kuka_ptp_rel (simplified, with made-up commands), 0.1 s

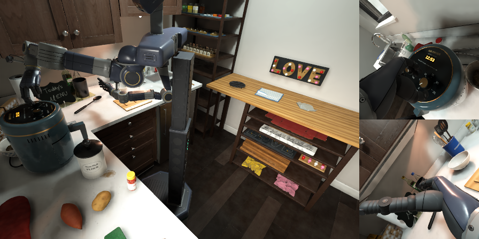R joints 27 -8 -55 92 82 52 3, 524 -126 239, 97 23 1, 23 -97 0, 96, tips 104 -19 73, 21 106 124, 4 106 125, -12 107 122, -28 104 102. L joints 25 105 -107 56 86 -112 133, 567 310 352, -1 0 -100, 34 -94 0, 48, tips 15 -15 125, 24 -78 125, 6 -78 125, -10 -40 66, -21 -39 59. Torso joints 799. Base. Camera -281 955 818, 15 -81 -56, -98 -21 5

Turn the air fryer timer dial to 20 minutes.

L: PTP_REL {A1 0.05, A2 -0.87, A3 -0.10, A4 0.26, A5 -0.45, A6 0.52, A7 0.56}
L: GRIP(47.7)
